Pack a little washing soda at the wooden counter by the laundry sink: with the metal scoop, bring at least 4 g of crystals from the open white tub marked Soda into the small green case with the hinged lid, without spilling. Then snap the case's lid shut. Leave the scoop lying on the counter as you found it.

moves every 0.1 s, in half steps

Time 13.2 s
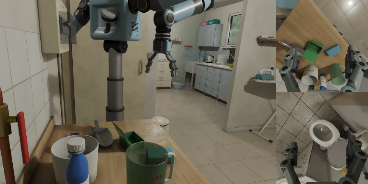C515 R310545529500600500586500449104e354508593 L525534448501600500586499449104e579446498

L500500500500500500460
L495500502499496502460
L484500506498492504460e504538510
L465502511499486508467
L445506516498478514500
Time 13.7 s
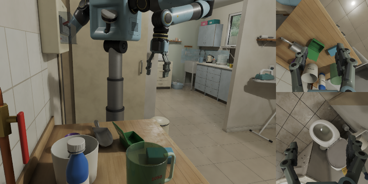C515 R310545529500600500586500449104e354508593 L522534450498600499589502455066e580454501

L430508520497470516500
L422508521497466516500
L414508518497466518500
L412506517497466518500
L412504517499466517500
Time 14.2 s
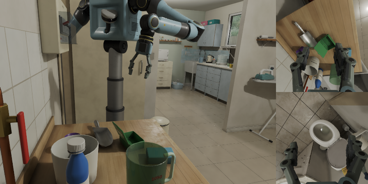C515 R310545529500600500586500449104e354508593 L501537454483598494597515482060e572483508

L412504517499466517500
L412502517498466519500
L413500515498466519500
L415498516499466517500
L415496516499466517500
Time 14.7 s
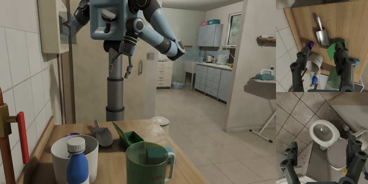C515 R310545529500600500586500449104e354508593 L476537459470594486593532515060e551509517

L419494516499466517500
L425492513500468515500
L438492513501474513500
L457494510501482509500
L479496504500490504500
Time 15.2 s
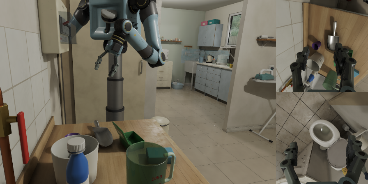C515 R310545529500600500586500449104e354508593 L460536462464591478583542536060e527522527

R502498501 L493498501501496503500
hold
hold
hold
R499502502 L499502502
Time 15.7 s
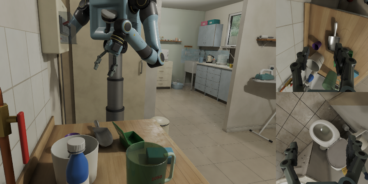C515 R310545529500600500586500449104e354508593 L459536462464591478583542537060e525522528

R500512500e500512500 L500512500e499512502
R500524500e500526500 L502524501e502526501
R502536501e500538500 L502536501e503538499
R500544500e500542500 L500544500e501542503
R500550500e502544501 L500552500e499544506
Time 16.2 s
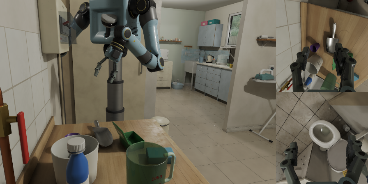C515 R310554529500600500586500449104e354515593 L459545462464591478583542537060e525529528

R500550500e502544501 L500550500e499544506
R502544501e502544501 L500544500e501542503
R502542501e500542500 L500540500e500542500
R500538500e500542500 L502538501e500542500
R500540500e500542500 L500540500e500542500
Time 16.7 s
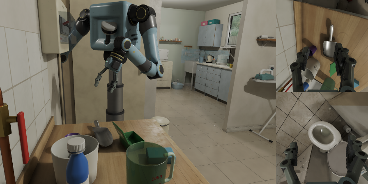C515 R310566529500600500586500449104e355527593 L460556462464591478583542537060e526540529

R500538500e498542499 L500538500e500542500
R500540500e500542500 L500540500e500542500
R500540500e500542500 L502542501e500542500
R499542502e499542502 L502542501e499542502
R499540502e499542502 L499540502e500542500
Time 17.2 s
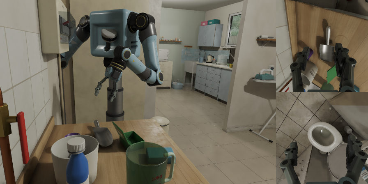C515 R310577529500600500586500449104e355537593 L460567462464591478583542537060e526551529

R500542500e500542500 L499540502e500542500
R502540501e500542500 L500540500e500542500
R502540501e500542500 L500540500e500542500
R500538500e498542499 L500538500e501542498
R500534500e498542499 L500534500e500542496
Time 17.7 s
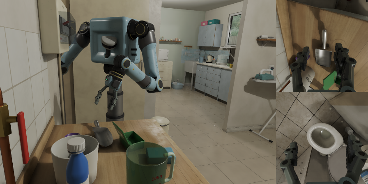C515 R310587529500600500586500449104e355549593 L459577462464591478583542537060e526562529

R500526500e496538500 L500526500e501538492
R500514500e496524500 L502514501e500524496
hold
hold
L500502500
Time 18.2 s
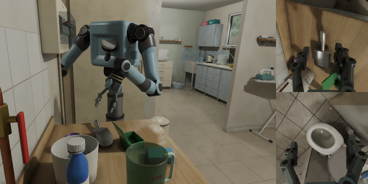C515 R310590529500600499586500449104e354554593 L459580462464590478583542537060e526567527

hold
hold
L499506502500500500475
L497516501
L492528499500498500500
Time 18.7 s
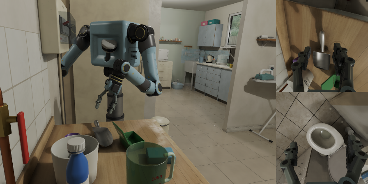C515 R310590529500600500586500449104e354554593 L459583462464591478583542537048e525568528

L486540496
L482548492
L481550490
L481548488
L483546488497498501500
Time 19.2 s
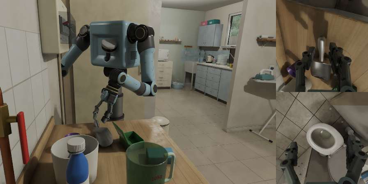C515 R310590529500600500586500449104e354554593 L454596460464591478583542538035e518570534

L484536491
L488528493
L493516495500500500500
L497510497
hold
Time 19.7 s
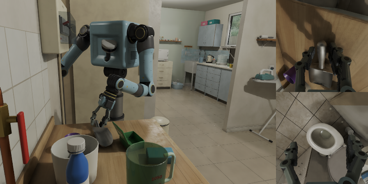C515 R310590529500600500586500449104e354554593 L452601459464590477582542538035e515571536

hold
hold
L500500500500500500465
hold
hold
hold
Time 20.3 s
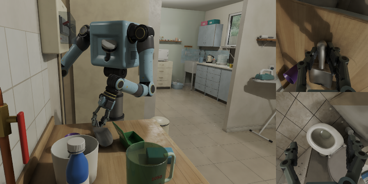C515 R310590529500600500586500449104e354554593 L452601458464590477582543538020e514571536

hold
hold
hold
hold
L500492500
L499484497501498503500
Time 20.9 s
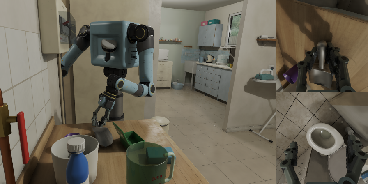C515 R310590529500600500586500449104e354554593 L452601459464590478582542538019e514571535

L492466483503494508500
L483452469505490513500
L475438452509484519500
L471430442511480524500
L473422436512478529500
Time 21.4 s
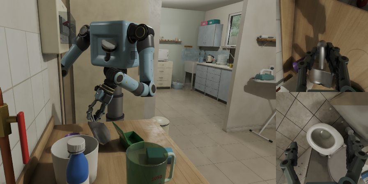C515 R310590529500600500586500449104e354554593 L447588449454586479571550550019e515568522

L477420436512478529500
L484418436512478527500
L487418438512476527500
L489416439511476526500
L493416440511476526500
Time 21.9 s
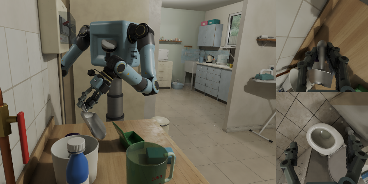C515 R310590529500600500586500449104e354554593 L442567432439576477544557569019e517559504

L497418440512476527500
L499420441512476527500
L502424440512476527500
L504426439512476527500
L505432437512476527500
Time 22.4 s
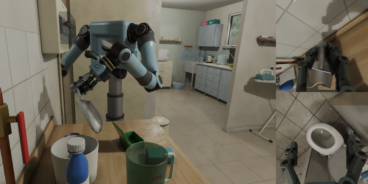C515 R310590529500600500586500449104e354554593 L441549418428564472517555582019e520550491

L503436436512476527500
L504444434512476527500
L505450433512476527500
L506458431512476527500
L506464431512476527500
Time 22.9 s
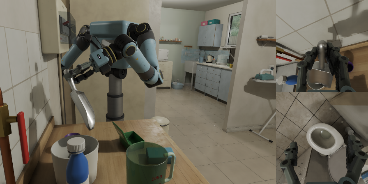C515 R310590529500600500586500449104e354554593 L442533398421548463484542589019e519542483

L506470431514476528500
L508474431514476528500
L508480431512476527500
L509486432512476527500
L508490436513478525500
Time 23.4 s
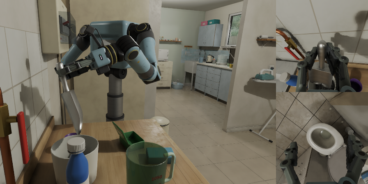C515 R310590529500600500586500449104e354554593 L444527380419533451457523587019e515536478

L507494442512480523500
L505498457510484517500
L505500474506488511500
L503500488
L501500498499498502500
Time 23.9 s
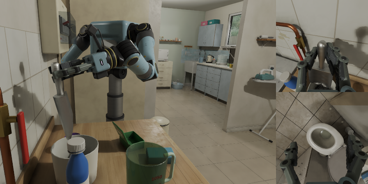C515 R310590529500600500586500449104e354554593 L445526370421526444444509582019e512533475

hold
hold
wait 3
L499496502
hold
hold
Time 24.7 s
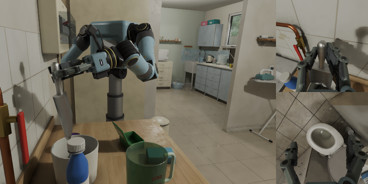C515 R310590529500600500586500449104e354554593 L445526370421526444444510582019e512534475

hold
L501510503
L498524504
L496546505500500504500
L496562505499500506500
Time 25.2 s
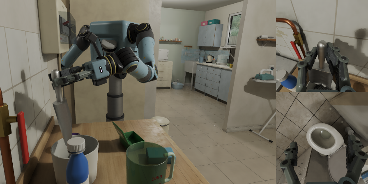C515 R310590529500600500586500449104e354554593 L445533370421524444444508582019e512535477

L497574501499500506500
L498576499500500504500
L496572498500500504500
L496564500
L496552500
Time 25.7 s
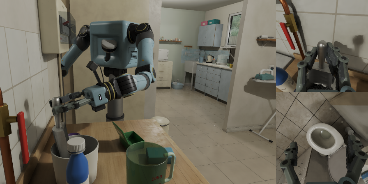C515 R310590529500600500586500449104e354554593 L443552370420521444444506582019e510539479

L498538499
L500528500
L502522501
L501516503
L500510500
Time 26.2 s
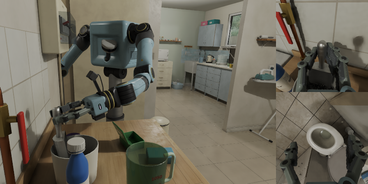C515 R310590529500600500586500449104e354554593 L443558370420521444444507582019e508539479

L500506500
hold
hold
hold
hold
hold
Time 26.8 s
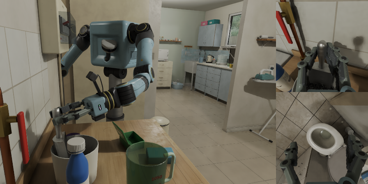C515 R310590529500600500586500449104e354554593 L443558370420521444444507582019e508539479

hold
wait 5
L500500500
L496498500499498497500
L494496499501498494500
L489500500503500488500
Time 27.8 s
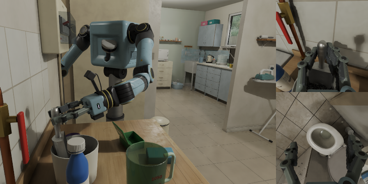C515 R310590529500600500586500449104e354554593 L442558370421524443443508582019e507540480

L486502498503502484500
L486504498503500482500
L486504496505498478500
L486506496503500477500
L486508496503500477500
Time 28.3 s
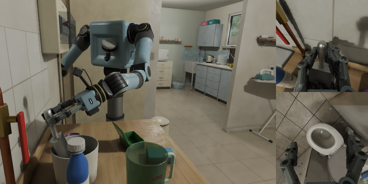C515 R310590529500600500586500449104e354554593 L438559369427539445446516583019e503537478

L487512499502500479500
L489512500502500479500
L489512500505500478500
L492514499505500478500
L494516498503500477500
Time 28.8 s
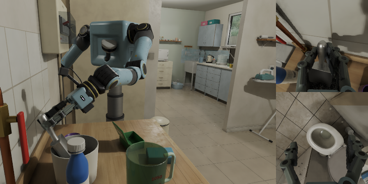C515 R310590529500600500586500449104e354554593 L436563369436555446450523583019e497534476

L496520498503500477500
L496520498504500480500
L494520499504500480500
L494516499504500480500
L494510499503498482500
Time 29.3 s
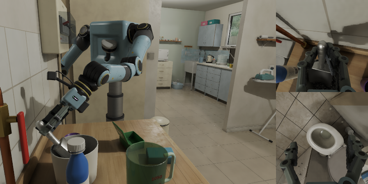C515 R310590529500600500586500449104e354554593 L435567369447567448455529584019e491529474

L496488498502498486500
L496468498501500487500
L496450500501502487500
L496442500501500487500
L494438499502500490500
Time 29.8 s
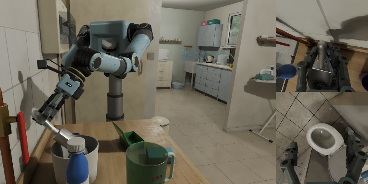C515 R310590529500600500586500449104e354554593 L433557369456574449458533585019e487524472

L494436499501500492500
L494438499501500494500
L495444502501500494500
L495456502
L497470501501500498500
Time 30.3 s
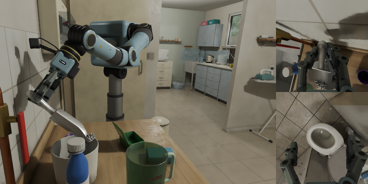C515 R310590529500600500586500449104e354554593 L432544369459576450460535585019e484517470

hold
L500496500
L500498500
hold
hold
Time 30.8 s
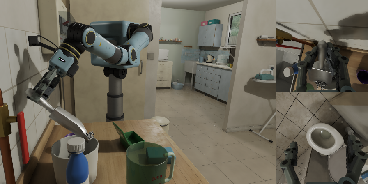C515 R310590529500600500586500449104e354554593 L432543368459576450460534585019e483515470

hold
L506496507501502498500
L509496515501504498500
L518496525501506498500
L524496536501508498500
L532496548501510498500
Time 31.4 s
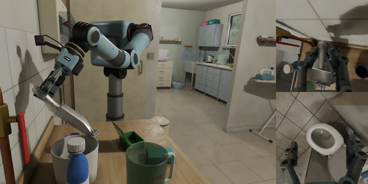C515 R310590529500600500586500449104e354554593 L435542373458577452463534586019e487522471

L538498560503512499500
L544500571503514499500
L547504579503516497500
L548508581502518496500
L545510582502518496500
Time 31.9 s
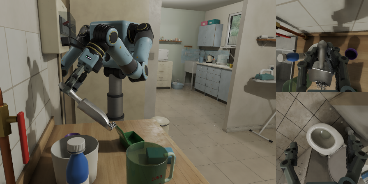C515 R310590529500600500586500449104e354554593 L445542389454578457473534590019e501537478

L544514584503516497500
L542516585503516497500
L540520585503518497500
L536522585503518499500
L528528586503518499500
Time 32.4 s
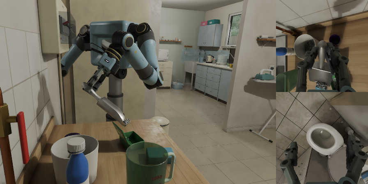C515 R310590529500600500586500449104e354554593 L457547412450579465488534593019e522546487

L521532583503518499500
L514536574502518501500
L509536565502518501500
L503534554501516503500
L500528541501512503500
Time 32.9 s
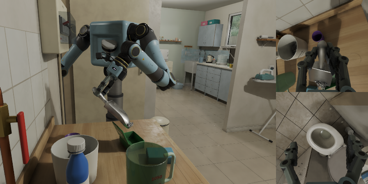C515 R310590529500600500586500449104e354554593 L460555429445579473501533594019e539549497

L497520527501508503500
L497514516
L499508508500502500500
hold
hold
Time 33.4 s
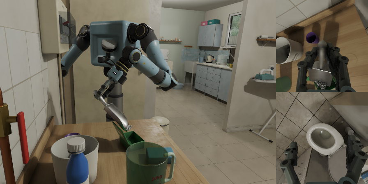C515 R310590529500600500586500449104e354554593 L460559435442578476505533594019e541550500

hold
hold
hold
L507494499502500505500
L514490497504502510500
